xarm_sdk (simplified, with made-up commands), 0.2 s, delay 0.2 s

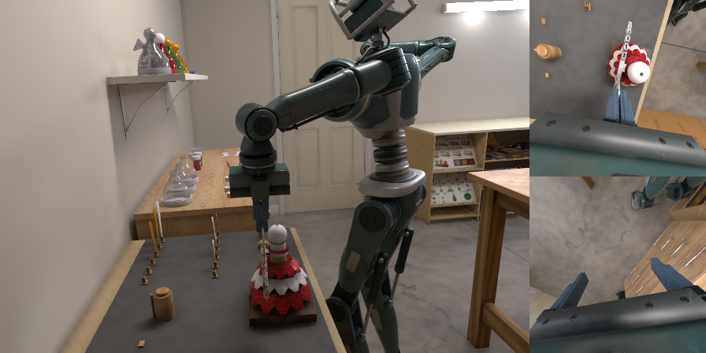R 248 -397 1186, 0 0 -100, 0 100 0, 110. L -34 683 1023, 8 -9 -99, -74 -67 0, 1. Base. Camera -484 1193 1306, 63 -73 -26, -77 -64 -5
right.set_servo_cartesian([248.2, -397.2, 1186.2, -180.0, 0.1, 179.9])
right.set_gripper_position(850)
left.set_servo_cartesian([-34.4, 683.4, 1022.7, 179.9, -6.9, -48.1])
left.set_gripper_position(7)
base.move(0.0, 0.0, 0.0)

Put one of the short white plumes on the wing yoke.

right.set_servo_cartesian([248.2, -397.2, 1186.1, -180.0, 0.1, 179.9])
left.set_servo_cartesian([-32.6, 681.6, 1012.4, 179.9, -6.9, -48.1])
left.set_gripper_position(0)
base.move(0.1, -0.1, 0.0)
